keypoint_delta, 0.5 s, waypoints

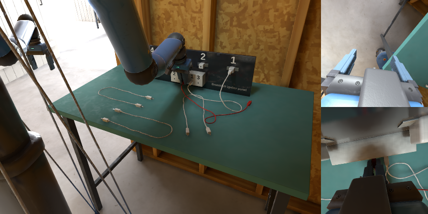R 80 488 1010, 17 94 29, 87 0 -50, 11. L -639 414 1121, 0 100 0, 98 0 -21, 94. Base. Camera 546, -4 53 85, 100 7 0

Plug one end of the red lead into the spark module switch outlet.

R505501507510499497491500507 L502501502499499500499499500 B500500500
